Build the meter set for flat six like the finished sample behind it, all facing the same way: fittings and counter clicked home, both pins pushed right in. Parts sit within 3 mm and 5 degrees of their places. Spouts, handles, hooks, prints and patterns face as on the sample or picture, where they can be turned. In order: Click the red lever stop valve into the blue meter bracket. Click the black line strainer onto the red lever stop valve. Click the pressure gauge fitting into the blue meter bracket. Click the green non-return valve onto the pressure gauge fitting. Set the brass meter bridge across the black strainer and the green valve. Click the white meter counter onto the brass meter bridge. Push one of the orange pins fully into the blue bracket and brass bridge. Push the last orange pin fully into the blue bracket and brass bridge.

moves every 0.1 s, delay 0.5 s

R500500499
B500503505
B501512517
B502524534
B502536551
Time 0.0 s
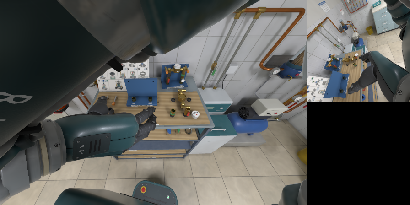C549 R485545288501551586596523485096t515488623i521606624m504606625r487607622l472604602e527484272

B502544564
R496500499 B501549571
B501551573
B501549571
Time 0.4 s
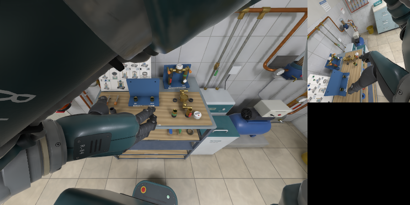C549 R485545288501551586596524485096t515488623i521606624m504606625r487607622l472604602e528484272

B502544564
B502535552
B501525537
B500513520
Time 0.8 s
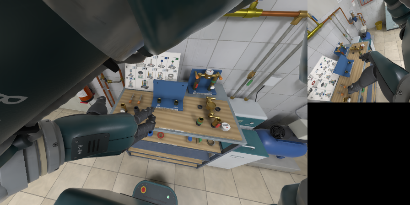C549 R485546288501551586596523485096t515488623i521606624m504606625r487607622l472604602e531484270

hold
hold
hold
hold
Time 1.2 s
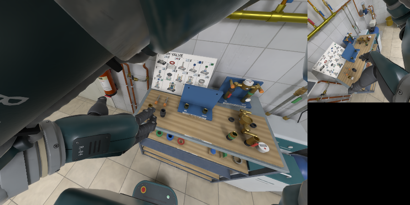C549 R486545288501551586596523485096t515488623i521606624m504606625r487607622l472604602e531484270

hold
hold
hold
hold
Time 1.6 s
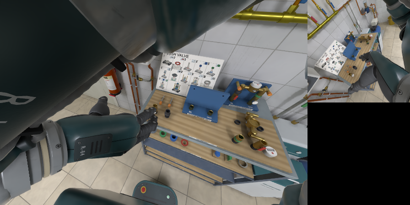C549 R486545288501551586596523485096t515488623i521606624m504606625r487607622l472604602e527484272

hold
hold
Ri501500500r500489501l500498501
Ri502500500m501500500r500458494l502476507
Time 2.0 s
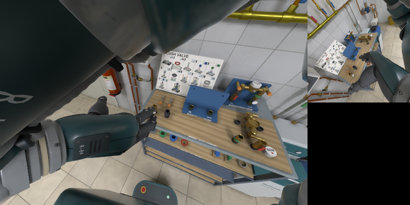C549 R485545288501551586596523485096t515488623i521606624m504606625r487607622l472604602e528484272

Rm502500500r502436467l506446496
Ri502500500m502500500r503447447l507438468
Rr502475453l504461454
Rr501496475l502487464
hold
Ri500498501r500501497l501500494
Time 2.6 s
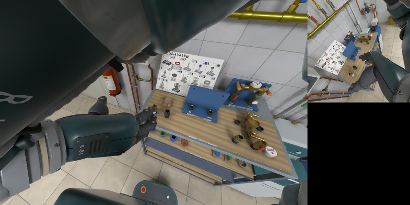C549 R485545288501551586596523485096t515488623i522605624m504606625r487592623l472599605e527484272

R507500499499502504500t500506501i500491501m500494500
R519499499498506509500t500511501i500486501m500488500
R534503500496510516500t500511501i500488500m500488500e547496501
R547510501494514521500t500512500i500490499m500488500l500500499e564493491
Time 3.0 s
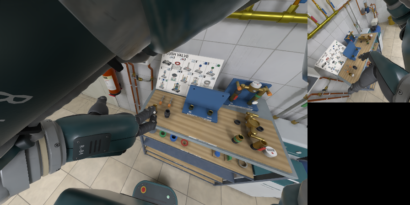C549 R485545288501551586596523485096t515488623i524605624m506606625r490540569l478539566e527484272

R554517501493516524500t500513500i500489500m500488500e575498487
R555519500493518525500t500513500i500495500m500488500e581511491
R554521500493518524500t500506500i500494500m500489500
R553521501493519523500t500505500i500495500m500495500
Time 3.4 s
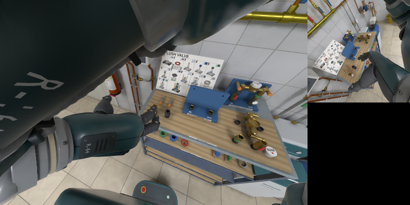C549 R489545288501552585594528481090t515493624i524596626m506601625r490541566l479539560e533484273

R553522501493520523500t500503500m500495500
R553522500493520522500t500504500i500495500
R553523500494520522500t500504500i500497500
R552523501494521521500m500498500e569561450
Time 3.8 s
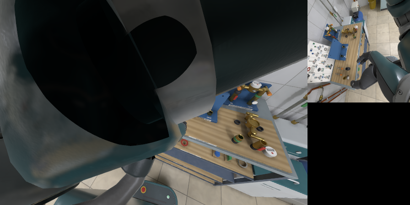C549 R509552289501559580574553460061t515509624i524584625m506585625r490541566l479539560e561484269

R552524501494522520500t500509499i500495500m500495499r500500498l500500498
R552524500494522519500t500501500i500499500m500499500r500499500l501500500
R552524500494522519500i500501500
R552524501493523519500r500500501l500500501
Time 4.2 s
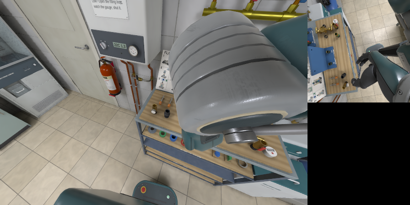C549 R531561289501567574540568438050t515513624i524578625m506578625r490541566l479539560e595501262

R553524501493523518500t500499500i500501500
R553525501494524517500
R552525500494524516500
R552525500494525516500
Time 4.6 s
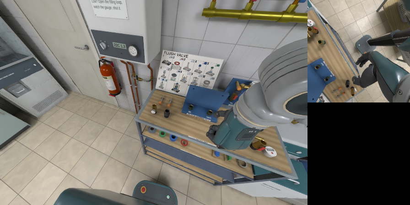C549 R552571289501574568499568426039t515520624i524574625m506574625r490540565l479539559e618527241

R552525500494525516500
R552526500494525515500
R551526501494525514500e494512482
R551525501494525513500
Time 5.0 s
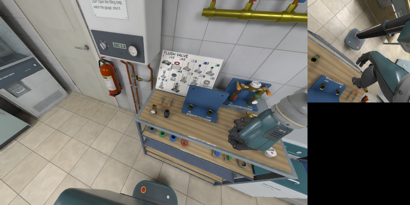C549 R573581289501580560458555428044t515517624i524576625m506576625r490540566l478539560e624547217

R551525501494526513500
R551527500494526512500
R549527501495526511500
R546526501495525510500
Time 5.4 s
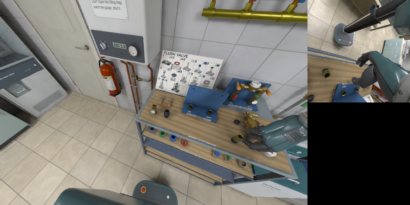C549 R595592290501585552424534445044t515517624i524576625m506576625r490540566l478539560e622555204

R537523501496520508500
R526519501497514505500
R513511501498508502500
R504504500
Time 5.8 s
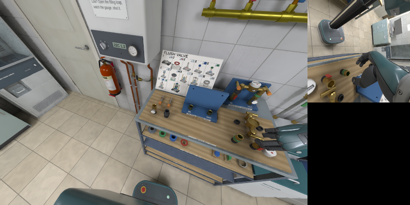C549 R616603290501590544404514474044t515517624i524576625m506576625r490540566l478539560e621557201

hold
hold
hold
hold
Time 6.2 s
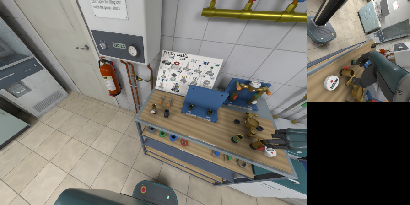C549 R631612291501592538400501500044t515517624i524576625m506576625r490540566l478539560e621556204

R498498499
R497498499
hold
hold
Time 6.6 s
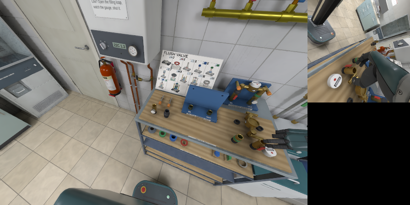C549 R634614291502593537400500505044t515517624i524576625m506576625r490540566l478539560e622556205

R498500500
R494506505500502500500
R489513510501503500500t500502500i500498500m500499500
R491519509t500505500m500498500
R495521506t500502500
R499519503t500506500i500493500m500493500
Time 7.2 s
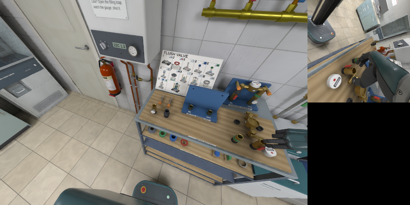C549 R634614291502593537400500505044t515517624i524576625m506576625r490540566l478539560e622556204

R499515502t500510500i500488500m500488500
R499508500t500511500i500488500
Rt501511498i499495499m500495498r500500499l501500499
Rt502523492i498492496m500492495r500500497l501500497
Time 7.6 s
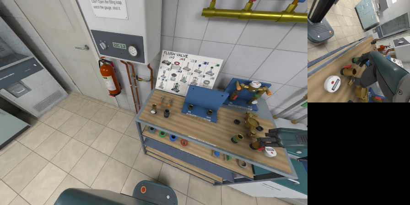C549 R631619294503593537400500508041t515519624i524575625m506575625r490540566l478539560e622555206

Rt504535485i498487494m500487493
R498497500t504532486i498484494m500485493r500500497
R498486500t504533485i498480493m499481492r500500497l501501497
R496472502t504533485
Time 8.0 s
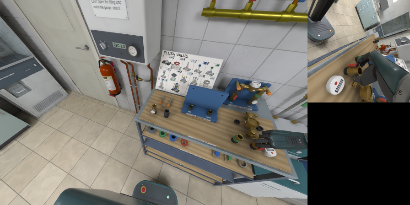C549 R631625295503593538400500508024t515526625i524565626m506565626r490540566l478539560e623555209

R489460508r500500497
R479457517499501500500t503532486i496482494m500483493r500500497l500500498
R469464527t503531487i496483495l500500498
R461474534t503529488i497484495m500485494r500501497l500500498
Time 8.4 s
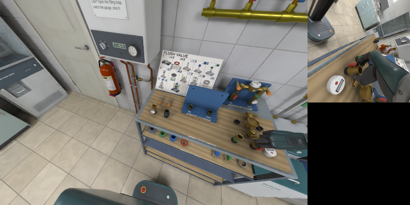C549 R631625295503593537400500508021t515530623i524566625m506566625r490540563l479539557e623555209

R457485537499501500500t503528489i498484495m500485494l500501498
R456492537t503526490i498485495m500486494
R456496537499501501500t502525491i497486496m500487495r500501499
R455499538t502523492i497487496l500501499e499484538
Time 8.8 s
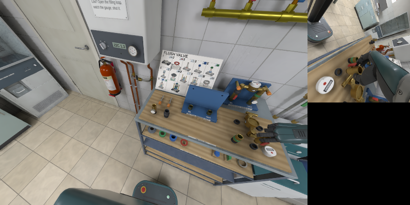C549 R627612299503593537400500508020t515530624i525565625m505565625r490540560l479540554e622555208

R455501538m499488495r499501499e497480542
R456502538500501500500t502522492r499501499e495483543
R456504537499501500500r499502499
R455504538t502523492
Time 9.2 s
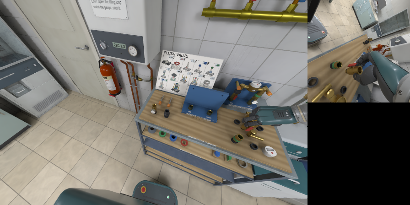C549 R614605311503594535400500509021t515530624i525566625m506566625r490541557l479540552e624552218

R456506538500501500500t502524491
R456506537500501500500
R458507535499501500500
R461508532
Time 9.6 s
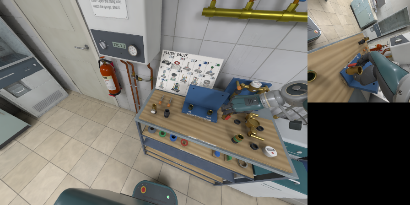C549 R594605329503594533401500510021t515529624i524566625m506565625r490542556l478542551e623545234

R471510524
R481511515
R491506505
hold
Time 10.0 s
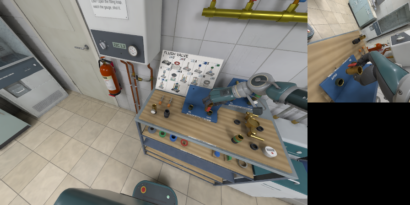C549 R577609344503595531401500511021t515529624i524566625m506565625r490543556l478542551e618542253

R499498499
R499499499
hold
hold
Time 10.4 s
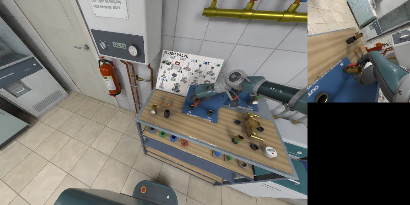C549 R565613355503595530401500512021t515529624i524566625m506565625r490543556l478542551e612543266

R495499502499499502500
R492499504498499503500
R493499504
R496499501
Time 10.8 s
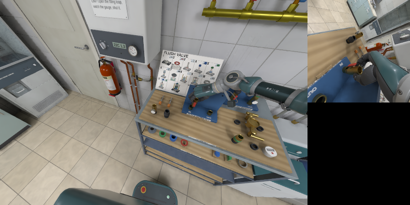C549 R564614356503595531401500512021t515529624i524566625m506565625r490543556l478542551e612543267

hold
hold
hold
hold
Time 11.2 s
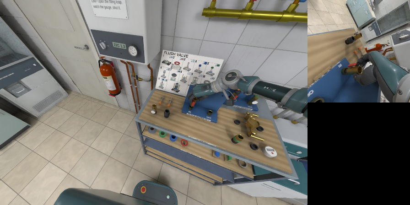C549 R562614357500596529401497511021t515529624i524566625m506565625r490543556l478542551e611544269

R499499499
R500499499
hold
hold
hold
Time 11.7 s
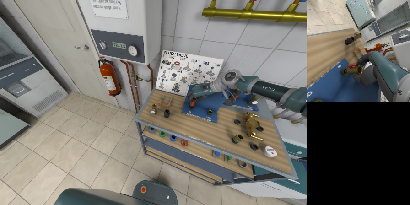C549 R562614357500596529401497511021t515529624i524566625m506565625r490543556l478542551e610545270

R498500498
R497502498500499500500t501524491i498486495
R497504498
R498504499t502529488i498484494m500485494
R499505499t503534485i498482493m500483492
R499506499
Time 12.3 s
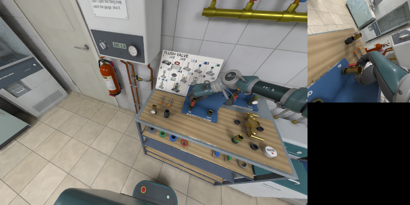C549 R562614357500596529401497511021t515529624i524566625m506565625r490543556l478542551e610545269

R498507499t504535484m499482492
R498507499
R499508499
R500508499
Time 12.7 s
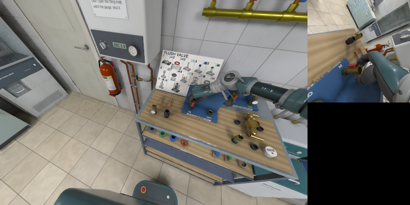C549 R562616357500596529401497510021t514529624i524565625m506565625r490543556l478542551e610546270

Rt507534484i496483494
hold
hold
R499502498500505500500t509535485
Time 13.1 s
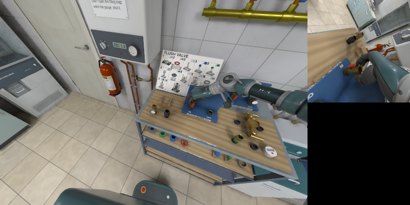C549 R562618357500596529401497510020t513530624i525564625m506566625r490543556l478542551e610547270

R499501498500510500500
R499503498500508499500
R499505498
hold
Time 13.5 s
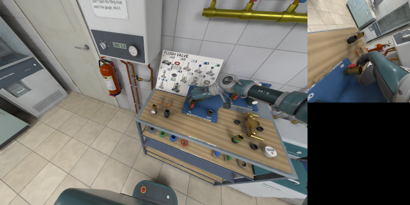C549 R562619357500596529401497510020t512530623i524564625m506566625r490543556l478542551e611548271

R500505499499501500500
hold
hold
R500506498500499500500
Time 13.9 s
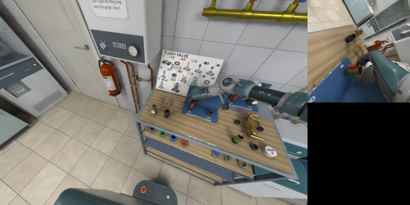C549 R562619357502596529402497519020t513529623i524564625m506565625r490543556l478542551e611546269

R500507498t508535484i497482493
R500509497
R500509498
Re499502502
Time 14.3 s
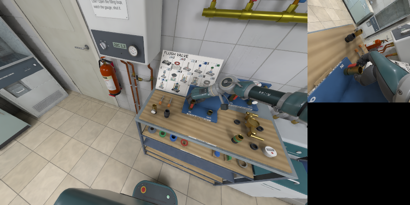C549 R562620357503596529402497520020t514529624i524564625m506565625r490543556l478542551e611546270

hold
hold
hold
R499505498
